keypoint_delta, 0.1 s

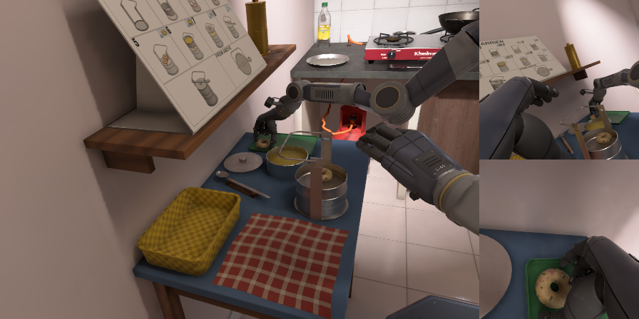R 28 566 1097, -21 97 -14, -61 -2 79, 46, tips 15 5 124, 15 88 126, 6 43 74, -10 41 66, -22 39 59. L 231 318 491, -5 64 77, 40 72 -57, 96, tips 15 12 123, 21 -106 124, 4 -106 125, -13 -107 122, -28 -104 102. Base. Camera 590, -5 50 87, 99 10 0

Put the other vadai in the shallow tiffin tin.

R501503500502501497496500504t500500500i500500500m500500500r499500499l500500499 L500500500500500500500500499 B500500500
